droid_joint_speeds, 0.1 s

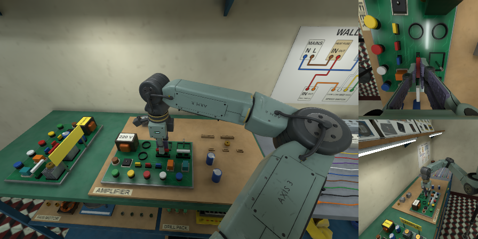R joints 50 107 -76 121 -69 93 -17, 607 96 78, 0 0 -100, 100 0 0, 8. Torso joints 583. Base. Head 4 38. Camera 242 6 505, 79 5 -62, 7 -100 0

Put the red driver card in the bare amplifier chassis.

[0.00, -0.01, 0.00, 0.01, 0.00, 0.00, -0.03, 0.81, 0.000, 0.000, 0.000, 0.00, 0.00, 0.00]
